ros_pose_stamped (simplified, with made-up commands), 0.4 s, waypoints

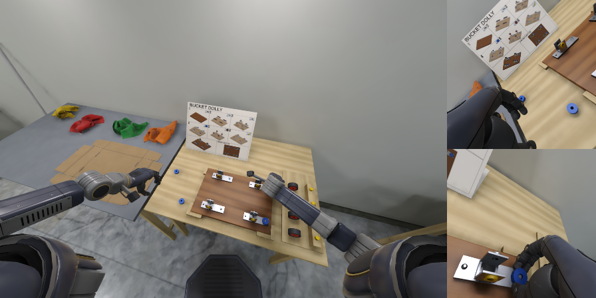R 474 -230 43, 1 0 -100, 83 -55 0, 18, tips 13 30 124, 24 61 125, 6 65 125, -10 41 57, -22 41 51. L 411 310 162, 1 0 -100, -91 42 -1, 42, tips 15 -18 124, 24 -75 126, 6 -76 125, -10 -40 66, -22 -39 59. Base. Head 0 49. Camera 111 2 757, 66 0 -75, 0 -100 0
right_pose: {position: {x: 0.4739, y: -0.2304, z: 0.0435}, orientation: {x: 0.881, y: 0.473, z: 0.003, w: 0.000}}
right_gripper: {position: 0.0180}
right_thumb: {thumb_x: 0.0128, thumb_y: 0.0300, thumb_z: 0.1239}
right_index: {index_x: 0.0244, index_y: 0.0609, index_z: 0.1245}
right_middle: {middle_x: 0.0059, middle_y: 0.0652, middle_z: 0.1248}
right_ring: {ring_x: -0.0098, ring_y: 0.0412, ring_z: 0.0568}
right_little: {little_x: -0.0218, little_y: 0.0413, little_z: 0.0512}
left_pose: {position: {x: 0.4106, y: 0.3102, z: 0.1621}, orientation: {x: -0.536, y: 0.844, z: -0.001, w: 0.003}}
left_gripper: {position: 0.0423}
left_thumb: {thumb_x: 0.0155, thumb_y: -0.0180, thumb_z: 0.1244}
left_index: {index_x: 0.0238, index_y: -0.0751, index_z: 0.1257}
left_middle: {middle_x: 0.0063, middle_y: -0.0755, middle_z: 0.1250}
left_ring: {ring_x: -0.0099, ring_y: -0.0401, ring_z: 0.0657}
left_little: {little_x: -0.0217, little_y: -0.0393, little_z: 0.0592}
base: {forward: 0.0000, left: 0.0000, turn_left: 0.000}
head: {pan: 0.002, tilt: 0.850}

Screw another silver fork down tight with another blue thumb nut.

right_pose: {position: {x: 0.4732, y: -0.2324, z: 0.0431}, orientation: {x: 0.924, y: 0.381, z: -0.002, w: 0.000}}
right_gripper: {position: 0.0030}
right_thumb: {thumb_x: 0.0244, thumb_y: 0.0648, thumb_z: 0.1086}
right_index: {index_x: 0.0215, index_y: 0.0481, index_z: 0.1197}
right_middle: {middle_x: 0.0052, middle_y: 0.0480, middle_z: 0.1176}
right_ring: {ring_x: -0.0099, ring_y: 0.0421, ring_z: 0.0560}
right_little: {little_x: -0.0213, little_y: 0.0409, little_z: 0.0516}
left_pose: {position: {x: 0.4107, y: 0.3102, z: 0.1620}, orientation: {x: -0.536, y: 0.844, z: -0.001, w: 0.003}}
left_gripper: {position: 0.0424}
left_thumb: {thumb_x: 0.0157, thumb_y: -0.0181, thumb_z: 0.1242}
left_index: {index_x: 0.0238, index_y: -0.0756, index_z: 0.1257}
left_middle: {middle_x: 0.0060, middle_y: -0.0758, middle_z: 0.1250}
left_ring: {ring_x: -0.0099, ring_y: -0.0401, ring_z: 0.0659}
left_little: {little_x: -0.0215, little_y: -0.0393, little_z: 0.0592}
base: {forward: -0.0001, left: -0.0001, turn_left: 0.000}
head: {pan: 0.000, tilt: 0.849}
